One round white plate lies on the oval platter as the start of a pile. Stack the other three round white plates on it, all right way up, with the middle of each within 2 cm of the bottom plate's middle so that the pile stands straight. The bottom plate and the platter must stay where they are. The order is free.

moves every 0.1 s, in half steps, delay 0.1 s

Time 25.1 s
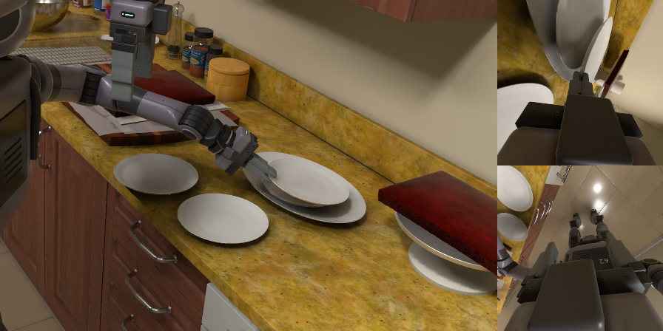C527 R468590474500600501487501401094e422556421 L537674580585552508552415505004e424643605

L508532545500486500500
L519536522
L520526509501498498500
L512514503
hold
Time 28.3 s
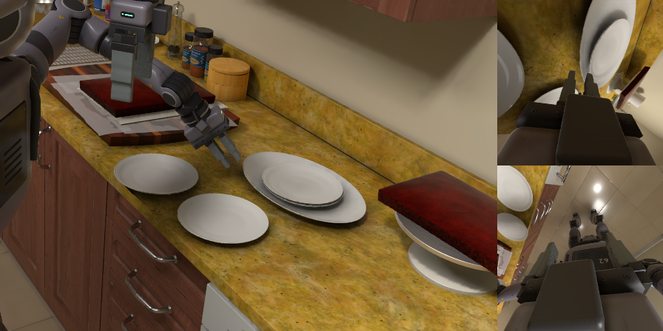C527 R468590474500600501487501401094e422556422 L513674592568573502573432503020e413610610

L395502509497522483500e416438482
L393502509498520486500e404470485
L393504509497520488500
L395506509499518487500
L396508512499516488500
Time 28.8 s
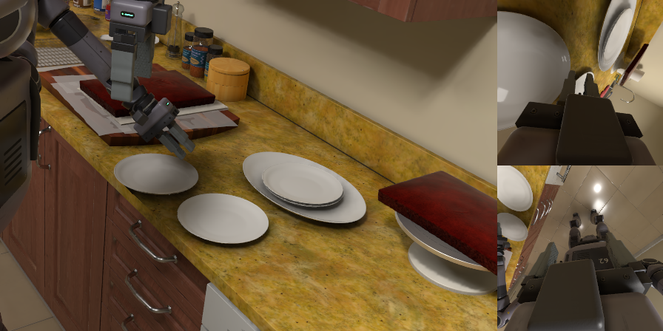C527 R468590474500600501487501401094e422556422 L485674595577562487562422492020e390594605

L396510512499514488500
L396512512500512491500e455470469
L396512512501512494500e477462472
L395512514501510494500e499458478
L397514515501508494500e517462486
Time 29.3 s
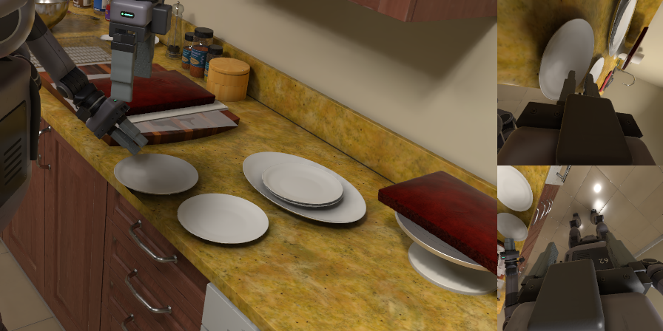C527 R468590474500600501487501401094e422556422 L457677598581555478553416486020e374589597

L413514513502506496500e527474494
L436510511501504498500e526484501
L464508506e518494504
L485504504
L497502501
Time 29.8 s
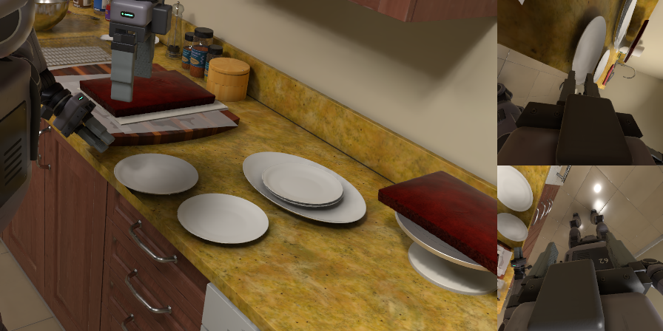C527 R468590474501600501487501401094e422556422 L440679600582552475550415484020e378583595

hold
hold
hold
L507516499
L514532498
L520542496499502502500
